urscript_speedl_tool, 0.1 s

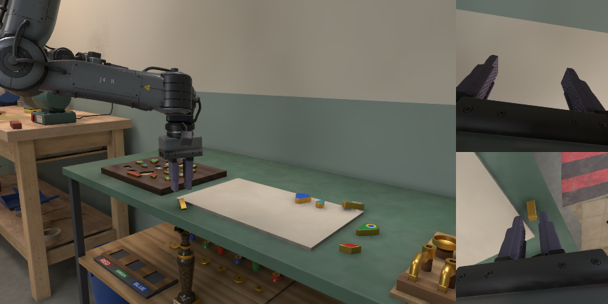R -113 263 820, 0 100 0, -89 0 -46, 23. L -419 -16 1362, 69 17 71, -71 -4 70, 94. Base. Camera 323, 0 21 98, 100 -1 0

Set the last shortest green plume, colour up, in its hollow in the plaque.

speedl(in_tool([0.005, -0.008, 0.051, 0.01, 0.00, 0.09]), a=5) # right
rq_move(192) # right
speedl(in_tool([0.000, 0.000, 0.000, 0.00, 0.00, 0.00]), a=5) # left
rq_move(0) # left
set_base([0.000, 0.000, 0.00])
